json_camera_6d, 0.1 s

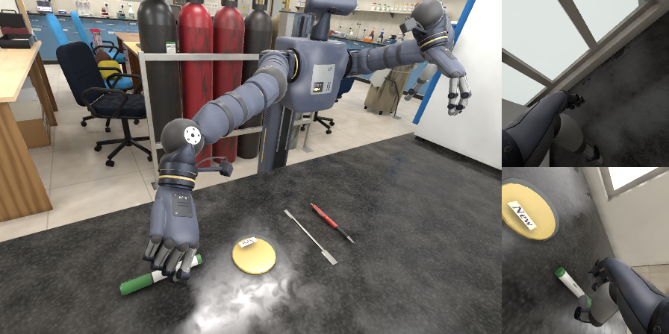R -148 171 427, -47 84 25, 50 49 -71, 16, tips 17 25 106, 17 69 108, 6 44 74, -10 40 66, -21 39 59. L 476 -170 668, -9 85 53, -52 -49 70, 96, tips 15 12 123, 21 -106 124, 4 -106 125, -13 -107 122, -28 -104 102. Camera 409, 9 -85 -53
{"right": {"position": [-0.148, 0.171, 0.427], "rotation": [0.724, 0.207, 0.658, 0.503, 0.493, -0.710], "gripper": 0.016, "thumb": [0.017, 0.025, 0.106], "index": [0.017, 0.069, 0.108], "middle": [0.006, 0.044, 0.074], "ring": [-0.010, 0.040, 0.066], "little": [-0.021, 0.039, 0.059]}, "left": {"position": [0.476, -0.170, 0.668], "rotation": [-0.851, 0.212, -0.481, -0.519, -0.490, 0.701], "gripper": 0.096, "thumb": [0.015, 0.012, 0.123], "index": [0.021, -0.106, 0.124], "middle": [0.004, -0.106, 0.125], "ring": [-0.013, -0.107, 0.122], "little": [-0.028, -0.104, 0.102]}}

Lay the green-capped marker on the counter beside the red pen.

{"right": {"position": [-0.148, 0.172, 0.428], "rotation": [0.724, 0.206, 0.659, 0.504, 0.493, -0.709], "gripper": 0.017, "thumb": [0.017, 0.024, 0.106], "index": [0.017, 0.069, 0.107], "middle": [0.006, 0.044, 0.074], "ring": [-0.010, 0.040, 0.066], "little": [-0.021, 0.039, 0.059]}, "left": {"position": [0.476, -0.170, 0.667], "rotation": [-0.851, 0.211, -0.481, -0.518, -0.490, 0.701], "gripper": 0.096, "thumb": [0.015, 0.012, 0.123], "index": [0.021, -0.106, 0.124], "middle": [0.004, -0.106, 0.125], "ring": [-0.013, -0.107, 0.122], "little": [-0.028, -0.104, 0.102]}}
